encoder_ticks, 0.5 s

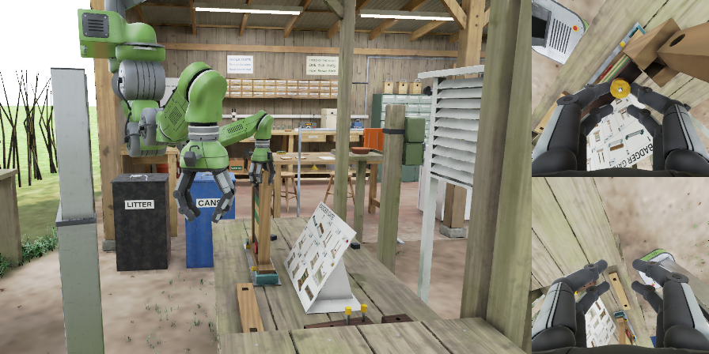R joints 83 8 85 21 117 153 -115, 139 -676 1137, 1 0 -100, -85 53 -1, 34, tips 19 -25 147, 18 25 147, -18 24 146, -18 -25 147. L joints -11 16 46 48 124 142 -18, 582 96 1028, 0 0 -100, 90 44 0, 23, tips 19 19 146, 18 -20 147, -18 -18 146, -18 18 146. Torso joints 832. Base. Camera -75 -1495 1364, 38 91 -18, 92 -39 1
2998,2136,3021,2289,3376,3784,739,34,19,-25,147,18,25,147,-18,24,146,-18,-25,147,1919,2227,2573,2598,3463,3666,1840,23,19,19,146,18,-20,147,-18,-18,146,-18,18,146,832,0,0,2048

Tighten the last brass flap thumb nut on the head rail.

2998,2135,3022,2289,3376,3784,738,34,19,-25,147,18,25,147,-18,25,146,-18,-24,147,1916,2153,2694,2534,3488,3634,1351,6,19,9,143,18,-6,141,-18,-7,142,-18,7,142,832,0,0,2048
